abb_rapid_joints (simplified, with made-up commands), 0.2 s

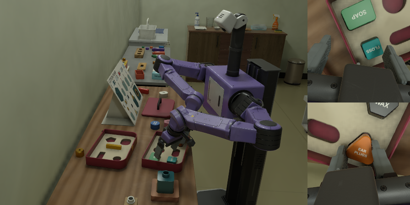R joints 105 4 78 119 -70 -94 140, 320 75 834, 29 2 -96, 7 -100 0, 44. L joints 126 78 54 128 -59 -77 11, 433 235 872, 19 -29 -94, -85 -53 0, 94. Torso joints 642. Base. Camera 724 1369 1617, -18 -90 -40, -98 19 3
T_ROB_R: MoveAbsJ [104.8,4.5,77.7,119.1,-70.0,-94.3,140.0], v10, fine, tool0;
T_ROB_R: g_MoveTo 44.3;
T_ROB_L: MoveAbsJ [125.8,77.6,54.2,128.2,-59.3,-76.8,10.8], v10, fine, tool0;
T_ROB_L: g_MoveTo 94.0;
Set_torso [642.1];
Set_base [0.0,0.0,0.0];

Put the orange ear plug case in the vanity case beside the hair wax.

T_ROB_R: MoveAbsJ [103.2,4.1,76.3,119.1,-72.8,-93.7,140.7], v60, fine, tool0;
T_ROB_R: g_MoveTo 36.4;
Set_base [0.1,0.0,0.0];
